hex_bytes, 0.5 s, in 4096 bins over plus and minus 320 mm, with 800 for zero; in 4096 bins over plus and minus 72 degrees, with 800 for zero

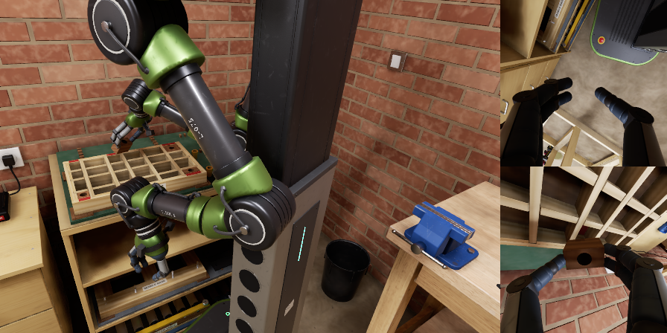R -421 524 1060, -54 84 7, -44 -22 -87, 51, tips 0 -33 145, 12 35 147, -12 35 147. L -224 679 604, -18 98 10, 85 21 -49, 32, tips 0 25 145, 12 -24 146, -12 -24 146. Base. Camera 1513, 3 49 87, 100 -7 0

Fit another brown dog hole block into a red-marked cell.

72390C8A17FEA6D4CDB70800800800800800800800800800800800800800800800BE4800800800800800800800800800800800800
